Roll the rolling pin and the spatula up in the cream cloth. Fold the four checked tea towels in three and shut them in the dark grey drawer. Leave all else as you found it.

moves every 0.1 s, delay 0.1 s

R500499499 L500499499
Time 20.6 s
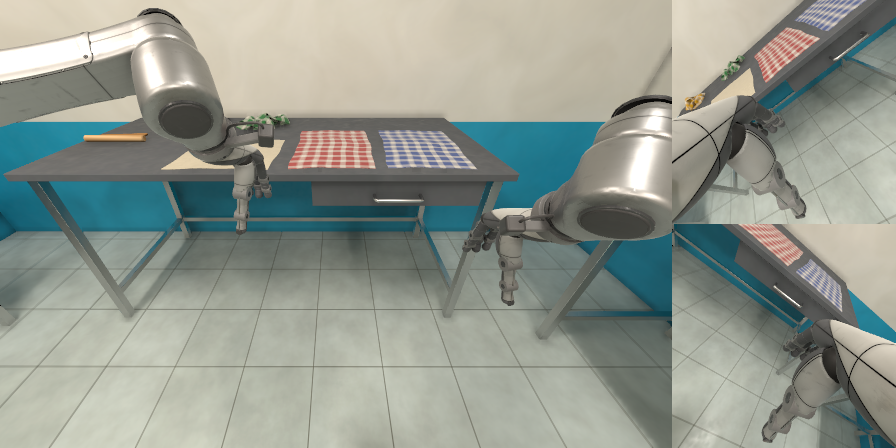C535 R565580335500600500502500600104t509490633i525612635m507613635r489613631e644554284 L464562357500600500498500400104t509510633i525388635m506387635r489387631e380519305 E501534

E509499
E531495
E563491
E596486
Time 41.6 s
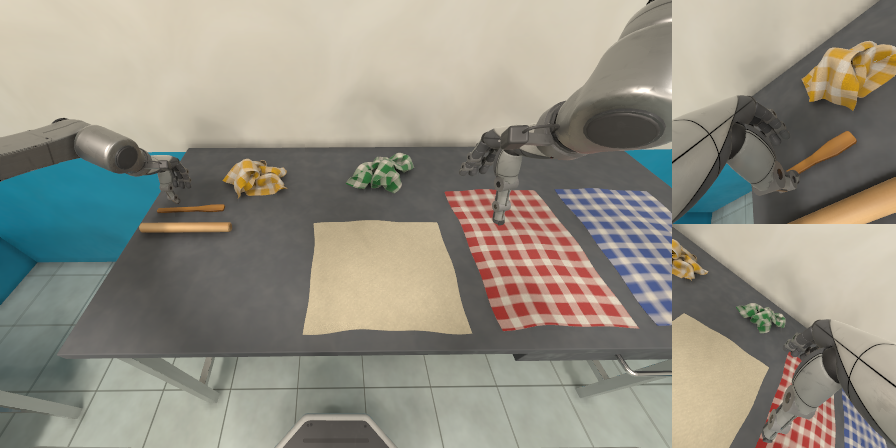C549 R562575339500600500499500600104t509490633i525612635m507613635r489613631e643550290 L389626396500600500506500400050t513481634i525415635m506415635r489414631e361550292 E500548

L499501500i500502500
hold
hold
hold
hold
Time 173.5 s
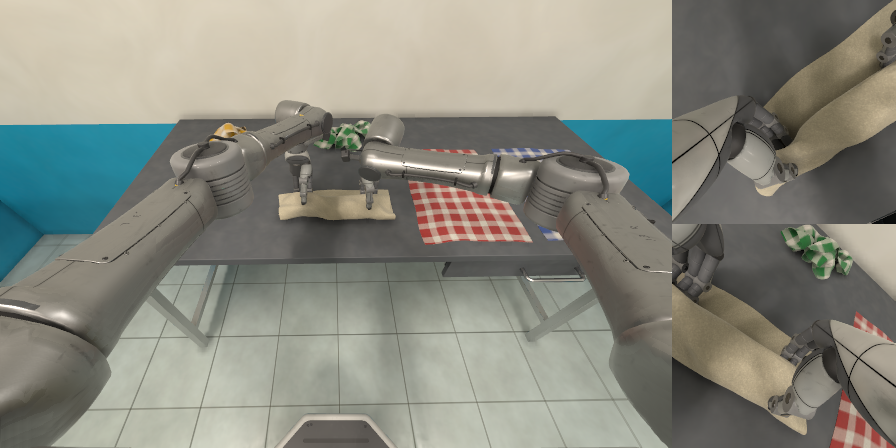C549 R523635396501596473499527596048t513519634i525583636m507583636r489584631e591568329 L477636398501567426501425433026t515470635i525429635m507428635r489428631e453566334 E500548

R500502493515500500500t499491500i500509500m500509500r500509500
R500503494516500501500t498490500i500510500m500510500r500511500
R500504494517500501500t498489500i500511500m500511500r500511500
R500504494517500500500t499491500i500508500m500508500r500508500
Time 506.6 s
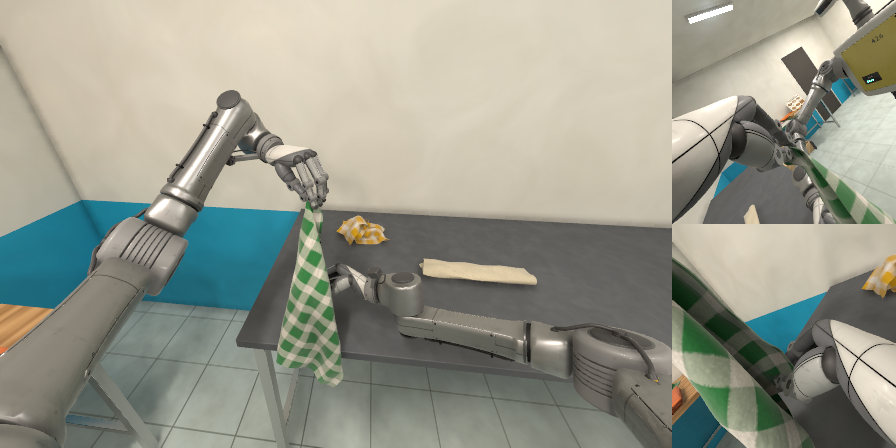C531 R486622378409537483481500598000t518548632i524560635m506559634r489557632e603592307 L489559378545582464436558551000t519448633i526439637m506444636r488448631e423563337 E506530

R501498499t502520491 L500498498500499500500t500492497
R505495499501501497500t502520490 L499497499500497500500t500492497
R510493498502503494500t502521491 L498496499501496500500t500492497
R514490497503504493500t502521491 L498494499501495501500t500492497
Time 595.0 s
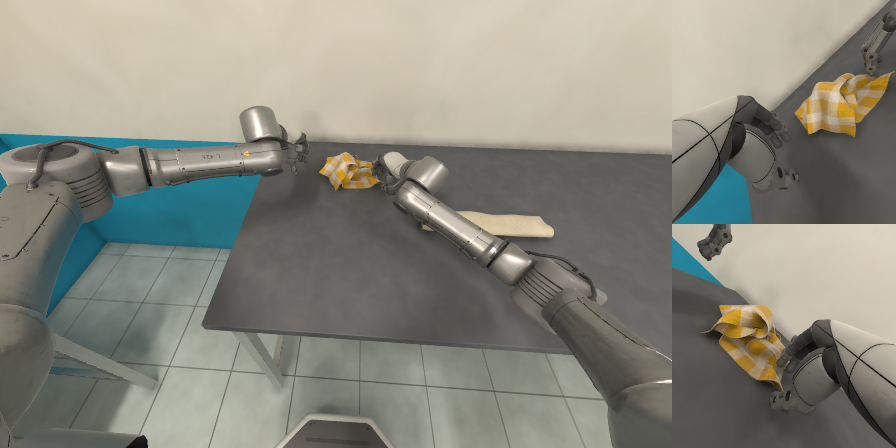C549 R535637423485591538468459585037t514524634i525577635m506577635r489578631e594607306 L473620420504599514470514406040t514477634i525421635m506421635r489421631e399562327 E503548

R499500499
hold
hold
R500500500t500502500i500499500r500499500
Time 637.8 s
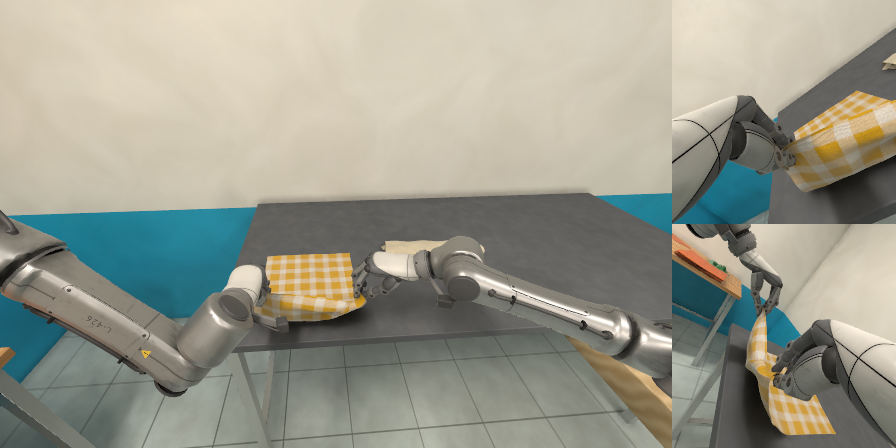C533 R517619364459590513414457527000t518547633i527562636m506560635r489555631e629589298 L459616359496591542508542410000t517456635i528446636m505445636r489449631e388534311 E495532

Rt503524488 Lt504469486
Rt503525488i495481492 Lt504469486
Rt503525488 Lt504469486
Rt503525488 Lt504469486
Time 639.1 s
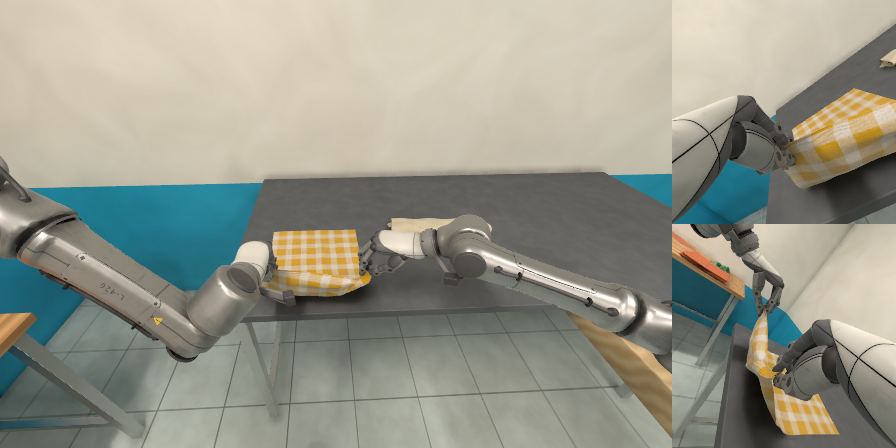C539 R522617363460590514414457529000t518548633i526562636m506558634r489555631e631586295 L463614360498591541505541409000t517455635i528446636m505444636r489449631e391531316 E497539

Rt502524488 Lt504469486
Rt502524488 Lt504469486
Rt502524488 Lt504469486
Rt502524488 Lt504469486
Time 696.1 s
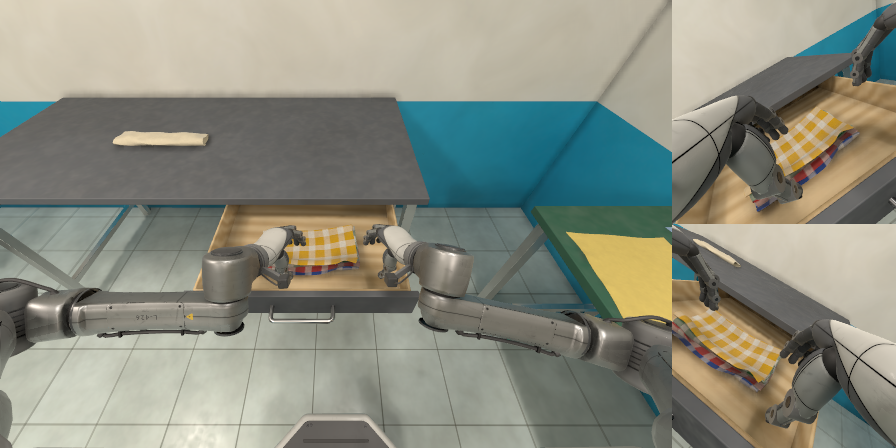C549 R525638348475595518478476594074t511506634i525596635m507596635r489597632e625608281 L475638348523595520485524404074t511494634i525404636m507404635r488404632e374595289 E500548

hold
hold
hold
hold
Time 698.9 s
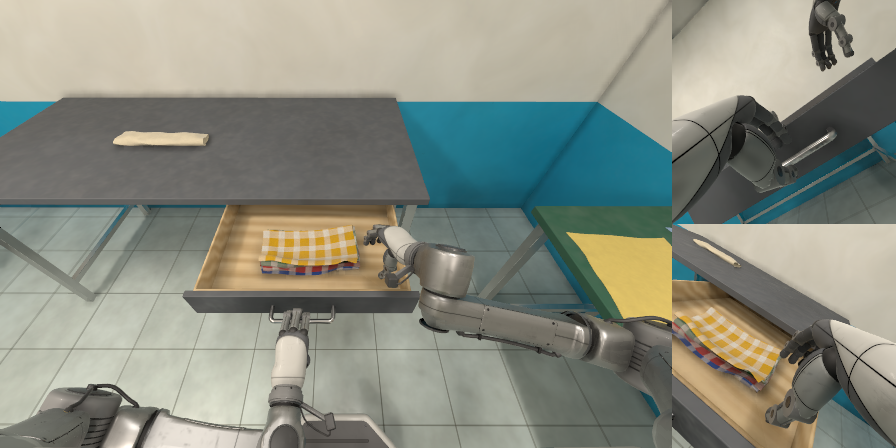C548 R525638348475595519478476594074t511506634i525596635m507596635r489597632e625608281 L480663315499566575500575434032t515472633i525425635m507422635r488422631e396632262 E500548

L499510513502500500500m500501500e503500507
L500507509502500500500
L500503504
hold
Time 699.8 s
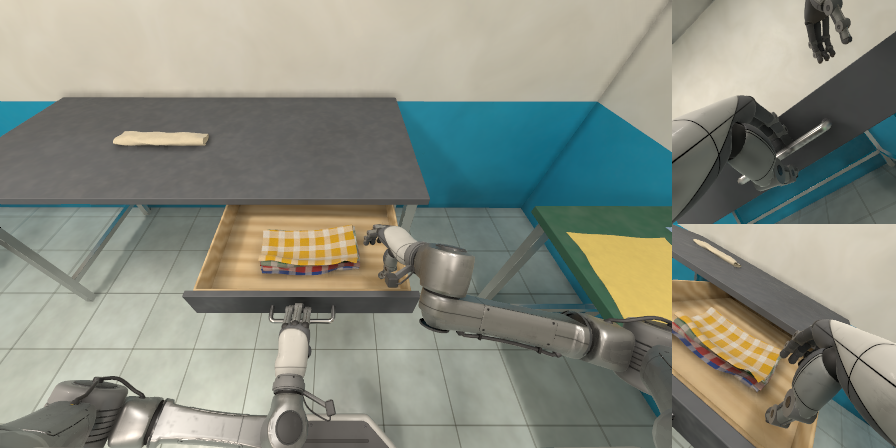C548 R525638348475595519478476594074t511506634i525596635m507596635r489597632e625608281 L480667320499564576500576436029t515471634i525427635m507425635r488426631e397632265 E500548

Lt500494499i500504500m500502500r500504500
Lt499506502i501498501m500500501r500501500
Lt500502501i500502500m500503500r500503500
Lt500492498i500505499m500503499
Lt502475492i499514496m500507498
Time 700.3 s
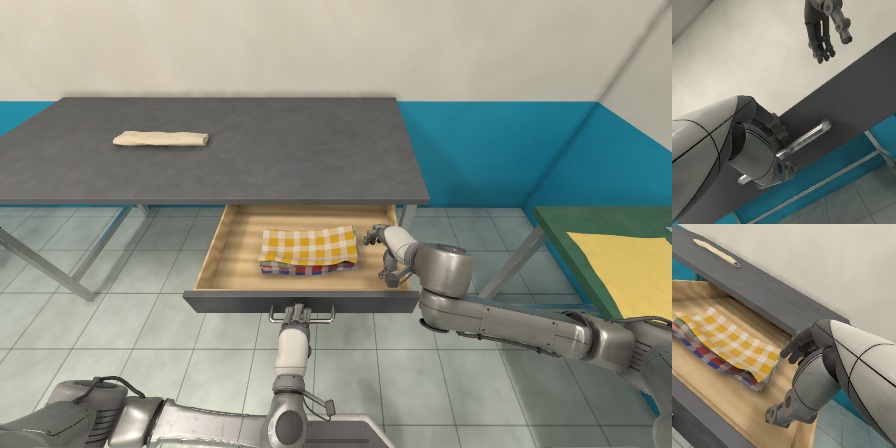C548 R525638348475595519478476594074t511506634i525596635m507596635r489597632e625608281 L480667320499564576500576436024t515468634i525429635m507428635r488428631e397632265 E500548

Lt500502500i500498500m500499500
Lt499498499i499500500m500501500r500504500
Lt501485494i499507498m500504499
Lt503469485i498518493m499510496
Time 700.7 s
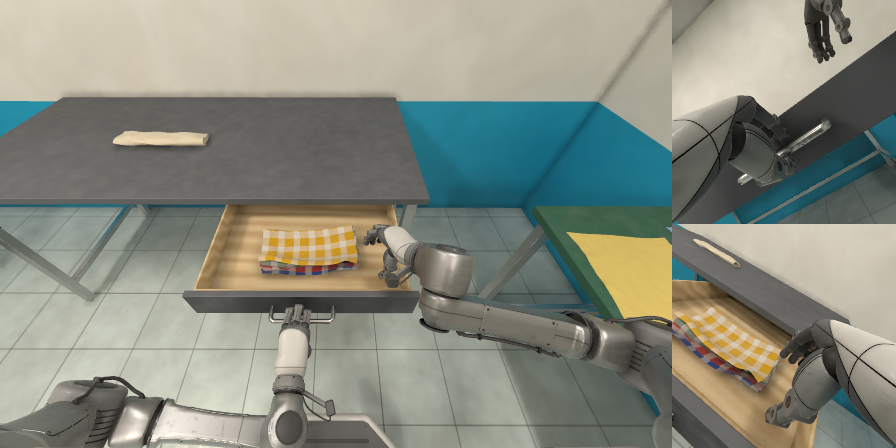C548 R525638348475595519478476594074t511506634i525596635m507596635r489597632e625608281 L480667320499564577500577436013t517461632i524434634m507431634r488431631e397632265 E500548

Lt503469484i498516493m499509496r500502500
Lt502473487i499514495m500506499r500502500
Lt502478490i499512496m500503500r500503500
Lt503472485i499515494m500505499
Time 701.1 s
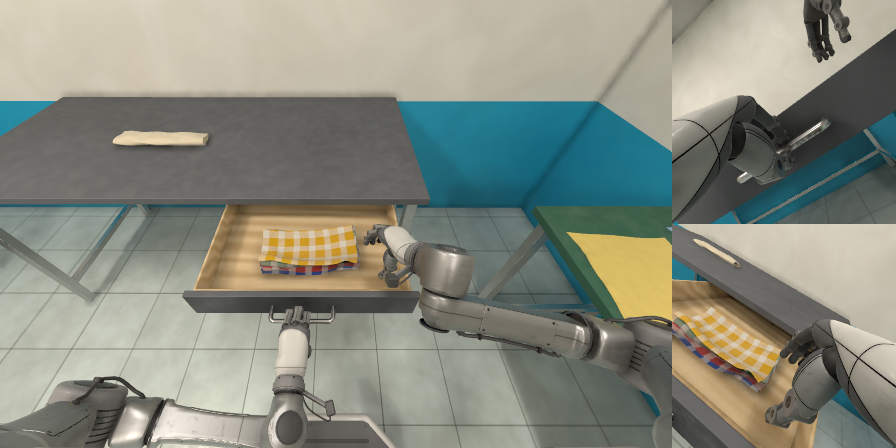C548 R525638348475595519478476594074t511506634i525596635m507596635r489597632e625608281 L480668320499564576500576436000t518455631i524440633m506438633r489435631e397632265 E500548

Lt503471485m500505498
Lt504467482i498518492m500508497r500503500
Lt504467482i497518492
Lt504466481i495519491r500507497
Lt504466481r500507497
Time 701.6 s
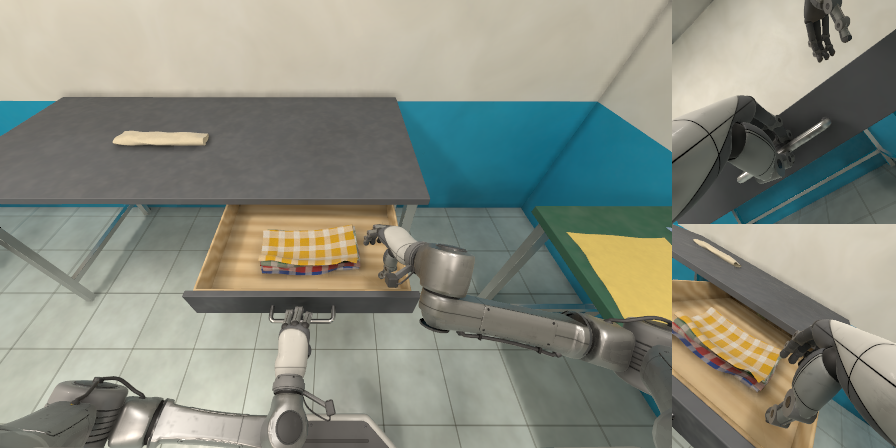C548 R525638348475595519478476594074t511506634i525596635m507596635r489597632e625608281 L480668320499564576500576436000t518455631i527441633m506440633r488438632e397632264 E500548

Lt504466481
Lt504466481i490516492r500503499
Lt504466481
Lt504466481i490517492
Lt504466480i490517491r501504499
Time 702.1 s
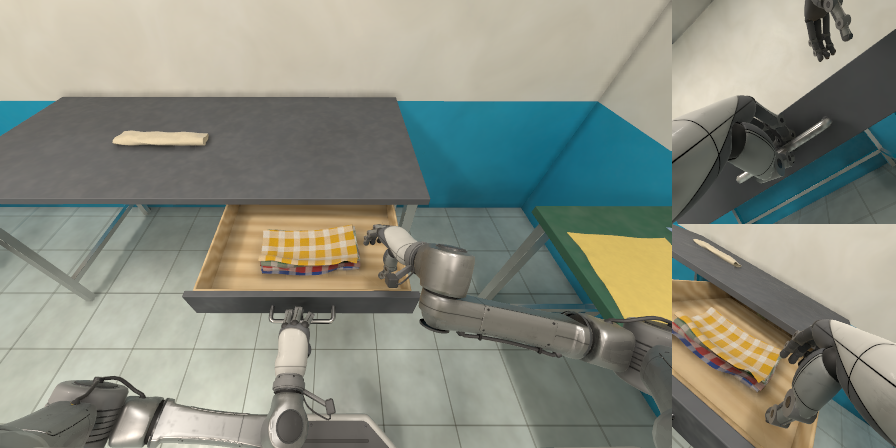C549 R525638348475595519478476594074t511506634i525596635m507596635r489597632e625608281 L480668321499564577501577436000t518455631i531443633m506442632r488440631e397632264 E500548

L501496498t505466480i491518490
L501496502t505466480
L501496506t505466481i494518491
L500496511t505466480i497516492m500502499
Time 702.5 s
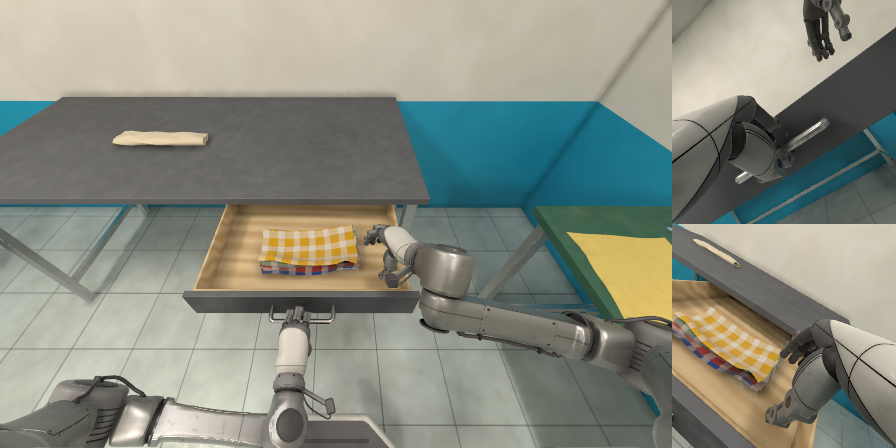C548 R525638348475595519478476594074t511506634i525596635m507596635r489597632e625608281 L480668321499564576500576436000t518454631i524445632m506444631r489442630e397632265 E500548

L500496515t504467481i497513493m500503499r500503499
L500495518t504465481i496512494m500504499
L500495520t504465481i498514493r500502499
L500496522501500499500t505464480e501494515
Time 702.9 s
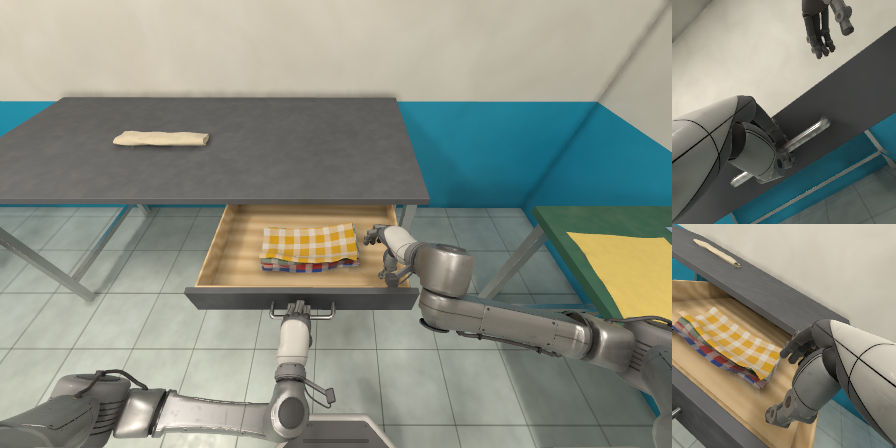C548 R525638348475595519478476594074t511506634i525596635m507596635r489597632e625608281 L480668327499564577500577436000t518456632i521446632m506447631r489446629e398631267 E500548

L499496524t505464480i500515492
L499496527501499500500t505463480i502515493
L499496529t505463480
L499495530501500500500t505463480
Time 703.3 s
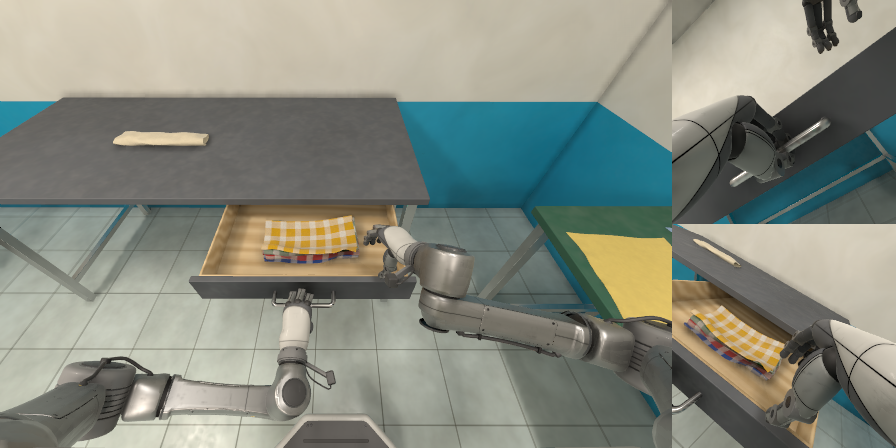C548 R525638348475595519478476594074t511506634i525596635m507596635r489597632e625608281 L480669336499562578500578438000t518455632i525447632m506447631r489446629e399630272 E500548

L499495528t508465480i497514493m500503499e502493517
L499495527501499500500e503493517
L499495523501499500500t508465479i499514492
L499496519t507468481i503512493m499502499
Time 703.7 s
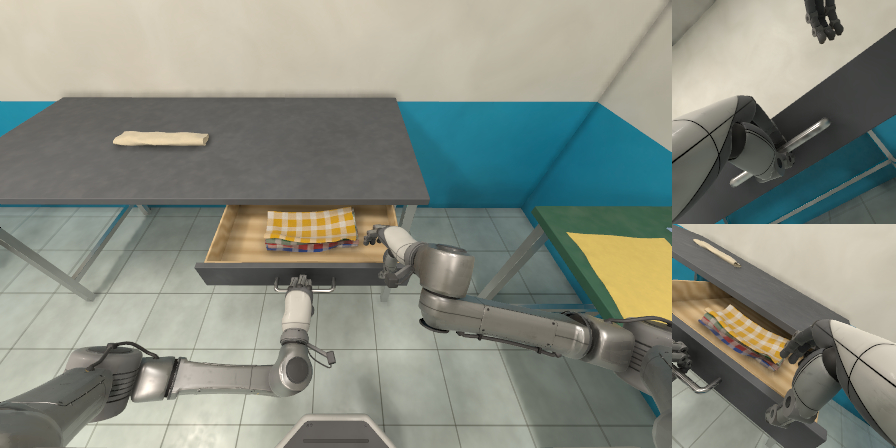C548 R525638348475595519478476594074t511506634i525596635m507596635r489597632e625608281 L480668346499561580500580439000t518456632i519446632m506447631r489446629e400628277 E500548

L499496514t505475487i504507496m499500500r499499501
L499496509500500500500t503483492i503503499m500497501r499498501
Lt506473484i499509495m500501499r500500501
Lt507467479i498511493m500503498r500502499
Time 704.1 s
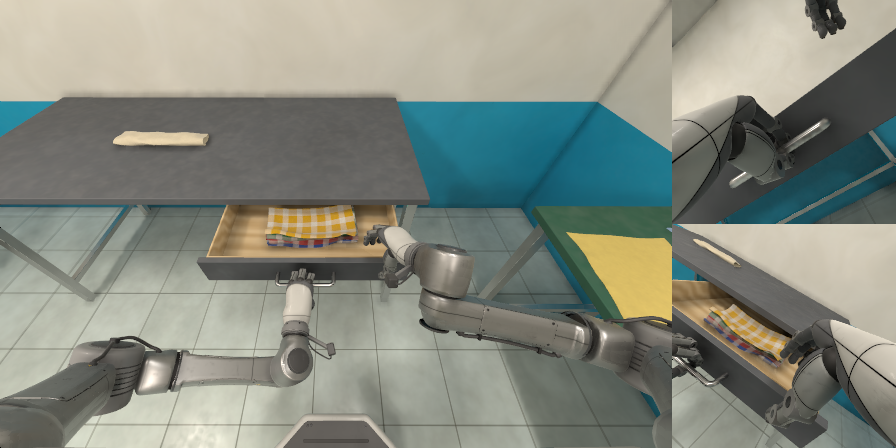C548 R525638348475595519478476594074t511506634i525596635m507596635r489597632e625608281 L481668350500560580500580440000t518456631i525446632m506446631r488445630e401627279 E500548

Lt507468480m500504498
Li497509495r500502499
Lt506471482i496508496
Li496507496
hold
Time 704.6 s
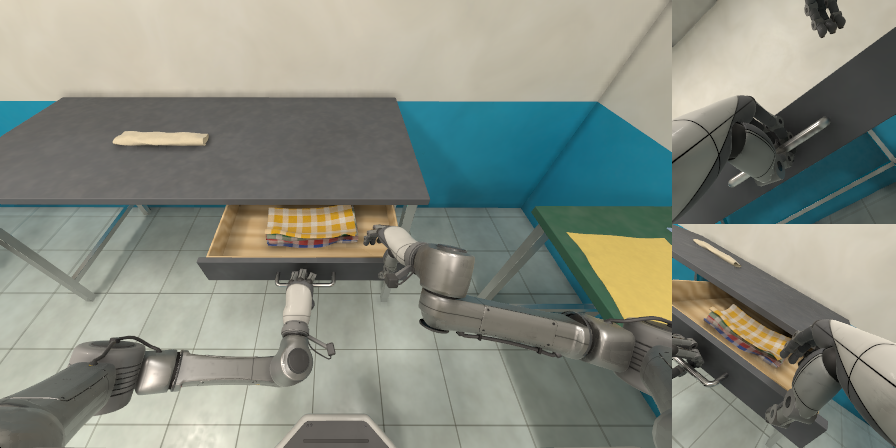C548 R525638348475595519478476594074t511506634i525596635m507596635r489597632e625608281 L480669350500560580500580440000t518454629i526446631m506448630r489448628e401627279 E500548

Lt506472482
hold
hold
Lt506473483i498507496
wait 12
Li498507497
hold
Li497506497
hold
Li497506497
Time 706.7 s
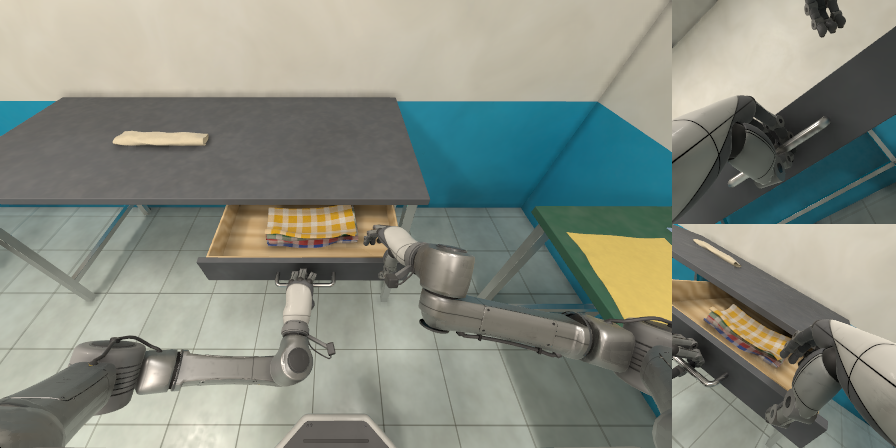C549 R525638348475595519478476594074t511506634i525596635m507596635r489597632e625608281 L480669350500560580500580440000t518454628i527446631m506449630r489448628e401627279 E500548

Li498507497
hold
hold
Li497506497
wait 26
L499494507500499500500
L499495514
L499495521501500499500
L499495526
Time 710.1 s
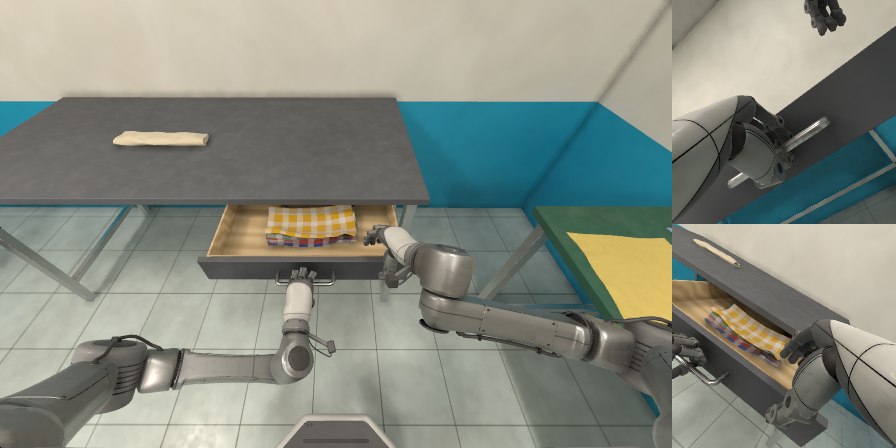C548 R525638348475595519478475594074t511506634i525596635m507596635r489597632e625608281 L480669352499559581500581441000t518454628i527447631m506449630r489448628e402627280 E500548

L499495529500499500500e505493517
L499495531500499500500
L499495534
L499495535501500500500
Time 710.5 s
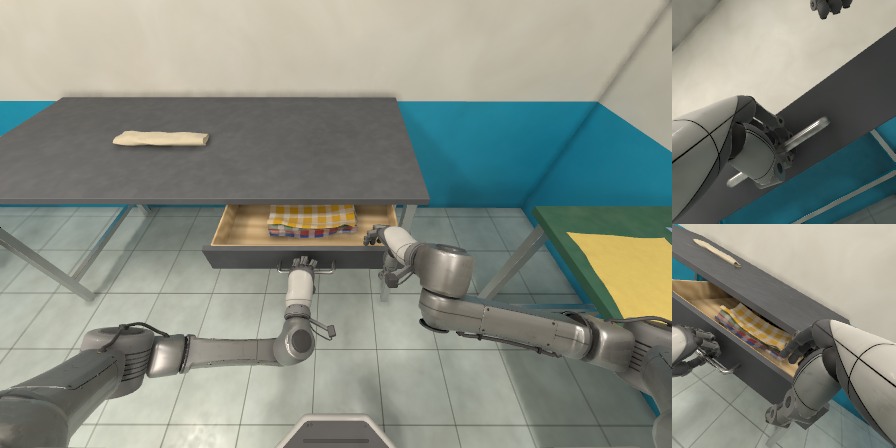C548 R525638348475595519478476594074t511506634i525596635m507596635r489597632e625608281 L480669362500557582500582443000t518454627i527447631m506449630r489448628e404625286 E500548

L499495536
L498495537500499500500e510491519
L498495536500499500500t505477487i498505498m500501500e511490520
L498495535500499500500t503484492i498501500m500498501r500499501
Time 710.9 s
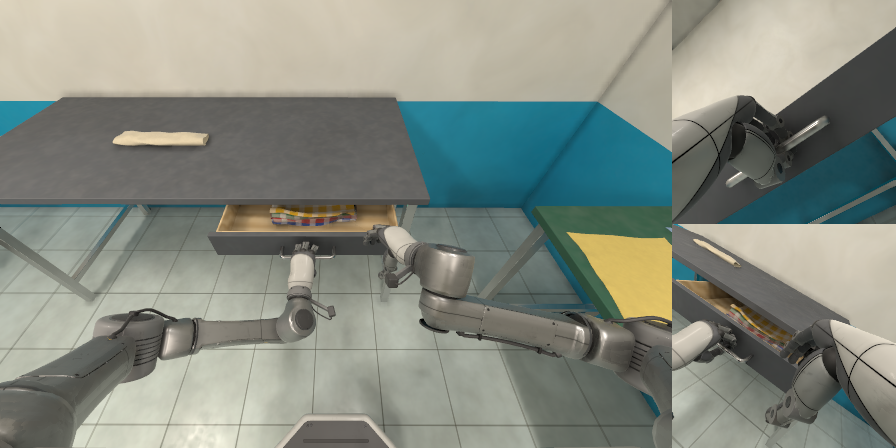C548 R525638348475595519478476594074t511506634i525596635m507596635r489597632e625608281 L480669376500556583500583444000t519453627i527446631m506449630r489448628e408623291 E500548

L498495533500499500500t502491496i499498502m500496502r500498502
L498495532501499500500t500498500i500494503m500494503r500497502
L498495529t501495500i500498502r500499501
L498496526500500500500t504478491i498506497m500498501r500502499
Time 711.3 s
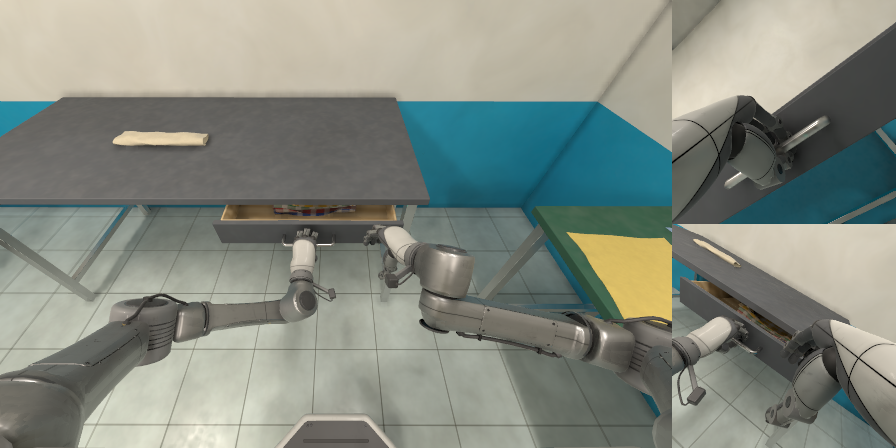C548 R525638348475595519478476594074t511506634i525596635m507596635r489597632e625608281 L480669389499554584500584446000t518455628i526445632m506449630r489446630e413621297 E500548

L498496522t507467483i497512494m500501500r500504498
L497497518500500500500i497512494r500503499
L498495512t507469484
L498494507r500499500
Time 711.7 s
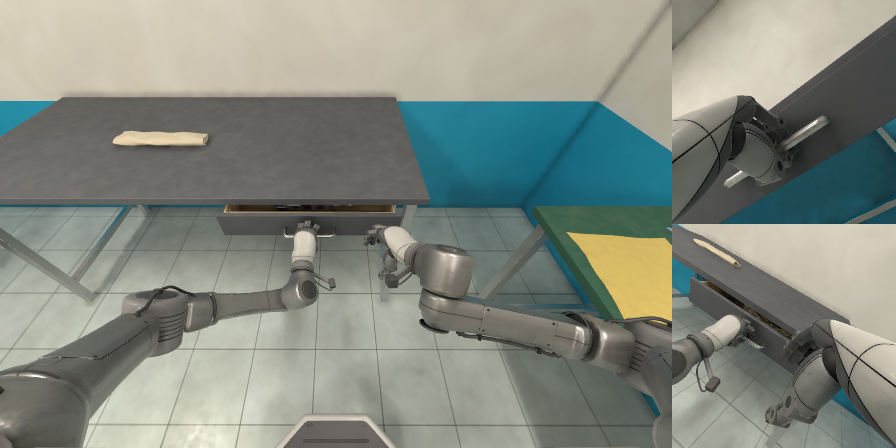C549 R525638348475595519478476594074t511506634i525596635m507596635r489597632e625608281 L480669396500553585500585447000t519452628i529447631m506450630r489449629e417620300 E500548

Li493511495r500497501
Lt506470484r500498501
Lt507469484r500502499
L498494508500499500500i494514493m500501499r500502499
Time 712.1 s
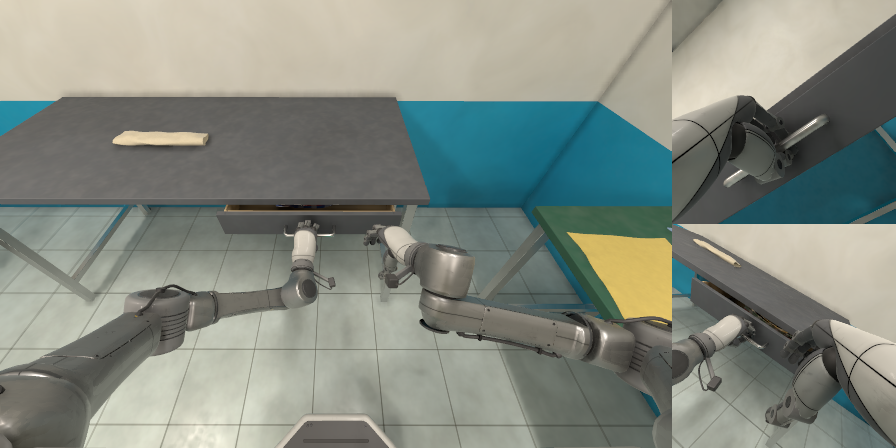C549 R525638348475595519478476594074t511506634i525596635m507596635r489597632e625608280 L480669397500552585500585448000t519452629i527446632m506449630r489447630e418620300 E500548

L498494511502499500500
L498494514502499499500t504468482i494515492
L498494516502499499500t504468482
L498494518502499500500t504468482
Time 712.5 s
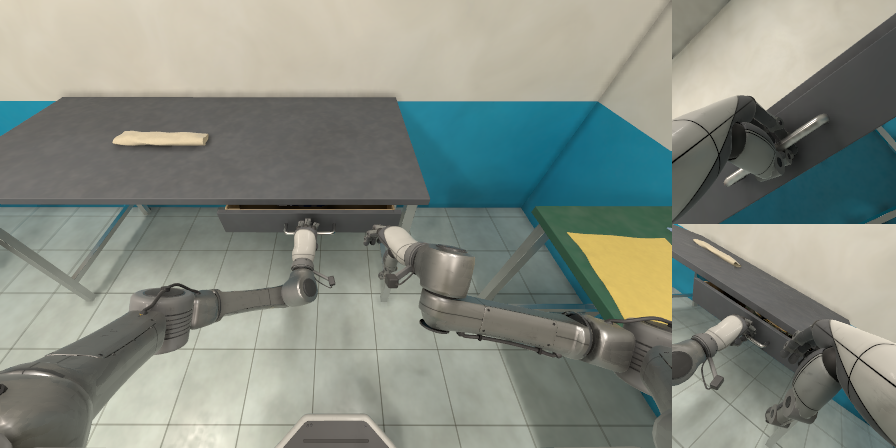C549 R525638348475595519478476594074t511506634i525596635m507596635r489597632e625608280 L480669399500550587500587450000t519451630i527447633m506448631r489449629e420620301 E500548

L498494518502499500500t504468482r500501500
L498494516502499500500t504468482
L498494514502499500500t504468482i494515492
L498494513t504468482r500499500
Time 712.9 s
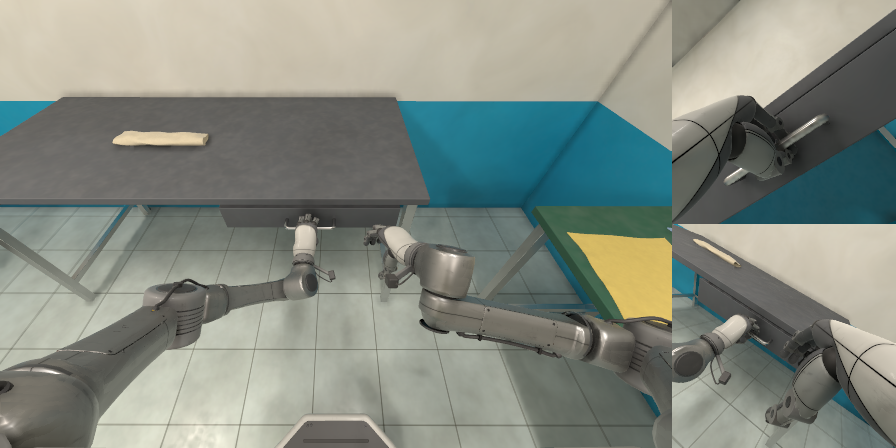C549 R525638348475595519478476594074t511506634i525596635m507596635r489597632e625608280 L480669405500546589500589454000t519451630i527446633m506448631r489449629e425619303 E500548

L498495512t504467482i494516492
L498495511t504467481i495517491r500500501
L498495510500499500500t504467481m500503499r500501500
L498494510t504467481r500502499
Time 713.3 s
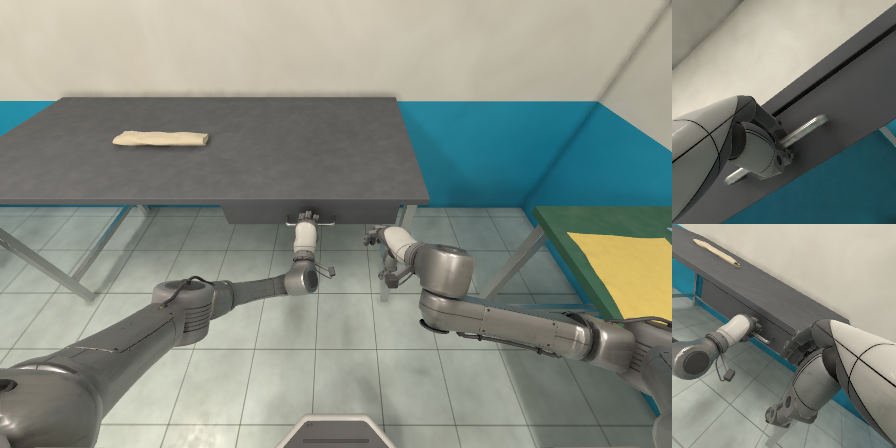C549 R525638348475595519478476594074t511506634i525596635m507596635r489597632e625608281 L480669408500545589500589455000t519450631i526445633m506448631r489449629e429619304 E500548

L498495510t504467480i496519490m500503498r500499500
L498495509t504466480m500503498r500501500
L497495510t504466480
L497495511500498500500t504465480
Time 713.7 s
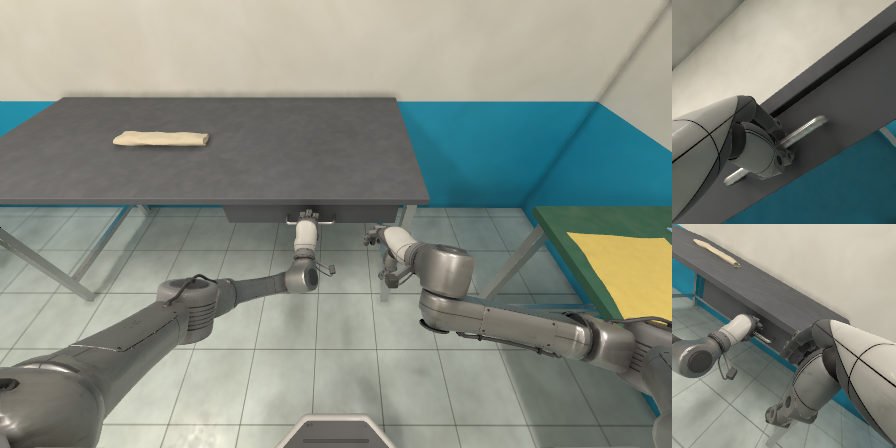C548 R525638348475595519478475594074t511506634i525596635m507596635r489597632e625608281 L481669410500544590499590456000t518452631i524445633m506449631r489449629e430619305 E500548

L497495511501498500500t504465480r500498501
Lt505464479
Lt505464479
L496496510t505463479r500501500
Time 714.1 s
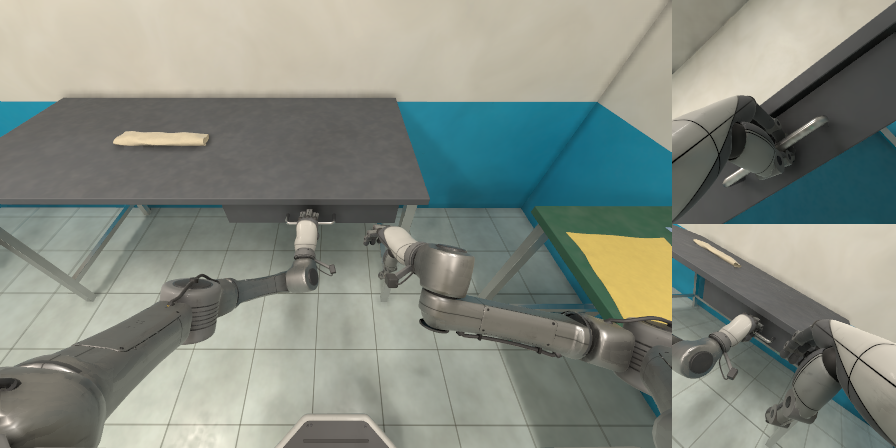C548 R525638348475595519478475594074t511506634i525596635m507596635r489597632e625608281 L481669411500543590500590457000t518453632i523446633m506449631r489448630e432619306 E500548

Lt505463479
Lt505464480i497517492r500501499
L497496508t503472486i498512495m500499500r500497500
L497496507t500491497i500501500m501493503r500492501
L498497504t499506501i501492502m501489504r500489502
L498497502t499506502i501492503m501491504
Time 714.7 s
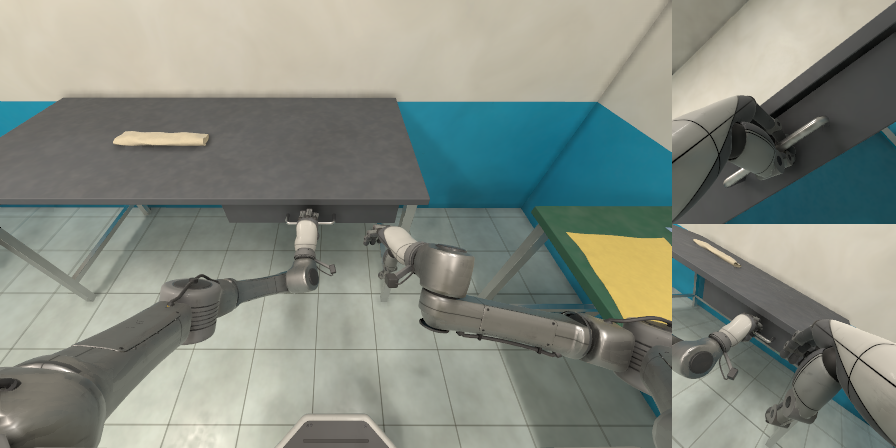C548 R525638348475595519478476594074t511506634i525596635m507596635r489597632e625608281 L481668410500543590500590457000t518456633i524447632m506446632r489444630e432619305 E500548

L498497499t498509501i501488503m500487504r500493501
L498498498t499504501i501488504
L498499498t499504500i501484503m500485504r500494500
L498499498t500501500r500499500
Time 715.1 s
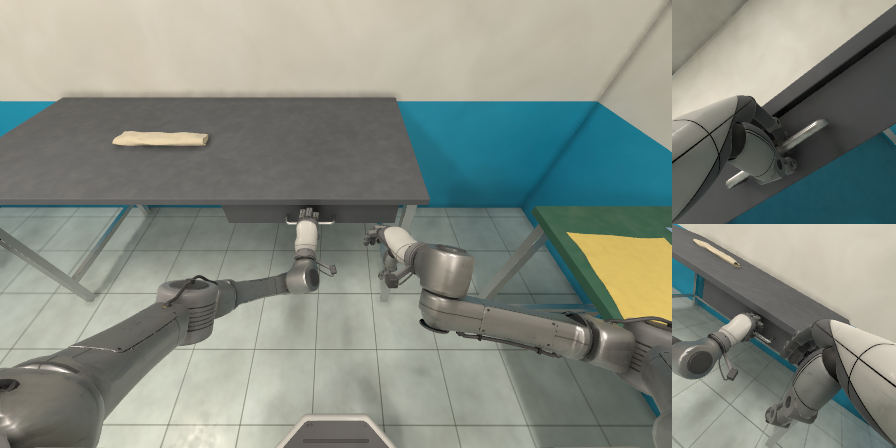C548 R525638348475595519478476594074t511506634i525596635m507596635r489597632e625608281 L481668409499543590500590457008t516463635i524441634m506439634r489435632e430619305 E500548

L497499498t499503500i501484502m501487503r500497500
L497499499t500501500i501488502m501490502r500499500
L498499499t499504500i501487502m501489502r500496500
L498498498t500502500r500498500
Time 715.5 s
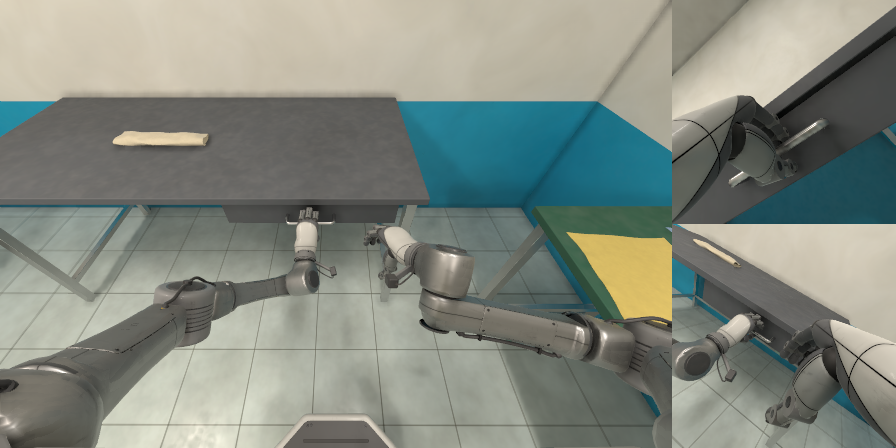C548 R525638348475595519478476594074t511506634i525596635m507596635r489597632e625608281 L481668408499543590500590457020t516466634i524431635m507429635r489432631e429619304 E500548

L498498497499500500500t499505500i501487501m500490501r500495500
L498499497t500502500i501491501m500494501r500498500e497497503
L498499497t499505500i501491500m500494500r500495500
L497499497499500500500m500499500r500497500
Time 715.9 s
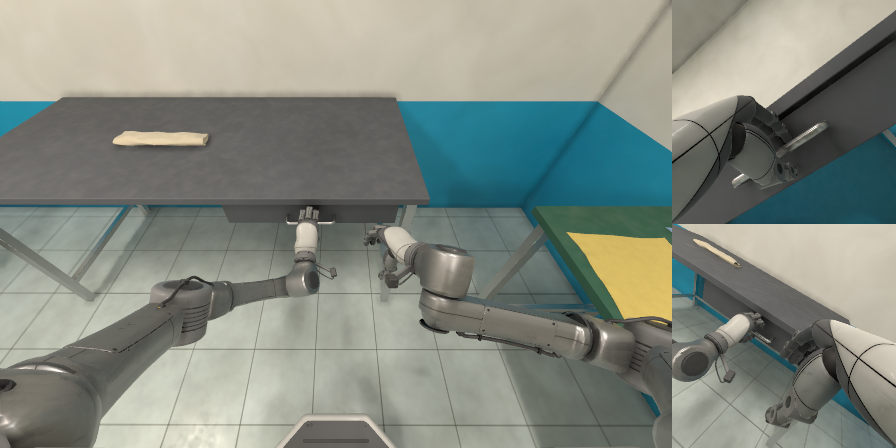C548 R525638348475595519478476594074t511506634i525596635m507596635r489597632e625608281 L481668406500544590500590456033t515470634i525421636m507420637r489428631e427619304 E500548

L498499495t499505500i501495499m500503499r500496500
L499499493499500500500i500497499r500497500
L499498491t500503500i499504500r500497500
L499498489498500500500t500503499i499505500m500500499r500497500
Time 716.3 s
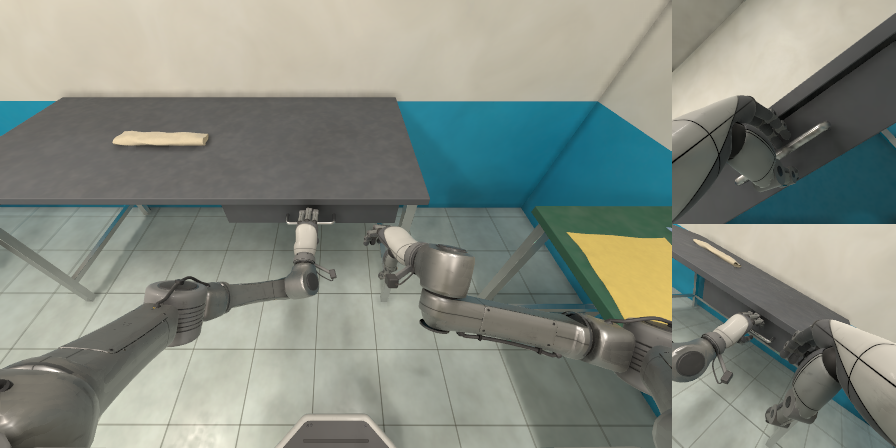C549 R525638348475595519478476594074t511506634i525596635m507596635r489597632e625608281 L481667404500545589500589455040t514475634i526416635m507422636r489423631e425619304 E500548

L498498486t500502500
L499497483499500500500t500502500i500501500m500498500r500498500
L499496482499500500500
L499496482498500500500t500502500i500499500m500498500r500498500
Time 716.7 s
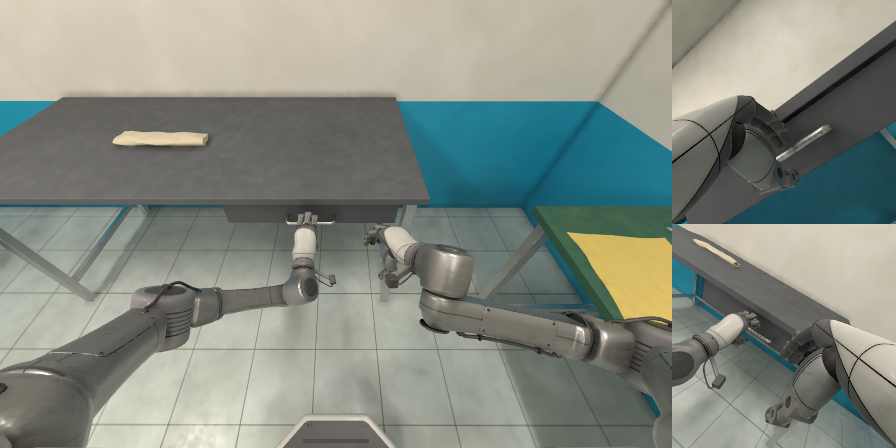C549 R525638348475595519478476594074t511506634i525596635m507596635r489597632e625608281 L480667398499547588500588453041t514477634i525420635m507421635r489420632e420619302 E500548

L497495480497500500500t500503500i500498500m500497500r500497500
L495493479496500500500t500502500i500499500m500499500r500499500
L492492478496500499500t499504500i500496500m500496500r500497500
L490490477495500499500t500501500i500499500m500499500r500499500e476496492
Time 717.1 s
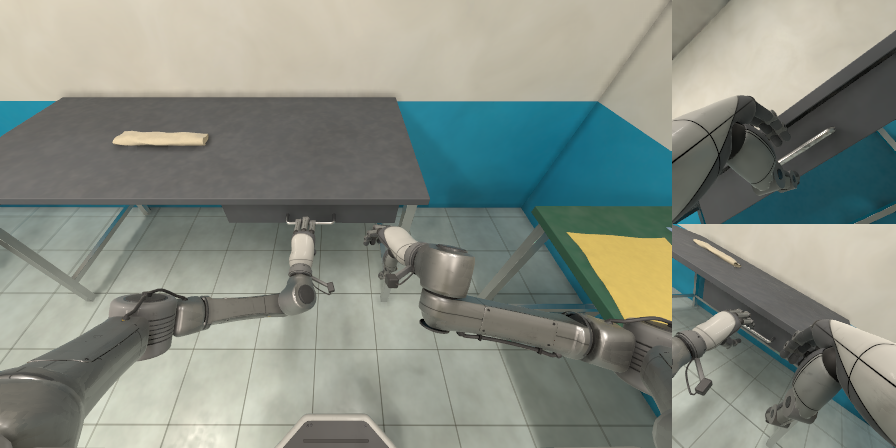C549 R525638348474595519478476594074t511506634i525596635m507596635r489597632e625608281 L479665389499552585500585448045t514480634i525419635m507419635r488418632e412620298 E500548

L487488476495500500500t499504500i500496500m500496500r500496500e474494492
L486488475495500500500t500501500i500499500m499499500r500499500e474494490
L485487475496500500500t499504500i500496500m499496500r500496500e475494488
L485486475496500500500t500501500i500499500m500499500r500499500e476493489
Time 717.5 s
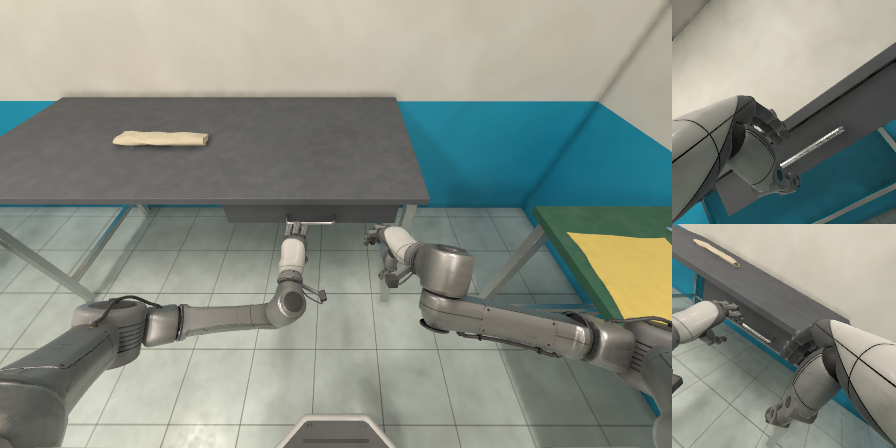C548 R525638348475595519478476594074t511506634i525596635m507596635r489597632e625608281 L474660379500559581501581441051t513483634i525415635m506415635r488415632e401618294 E500548

L486487476495500500500t499504500i500496500m500496500r500496500
L487487478495500500500t500501500i500499500m500499500r500499500
L488486479494501501500t499504500i500496500m500496500r500496500
L488485479493502501500t500501500i500499500m500499500r500499500
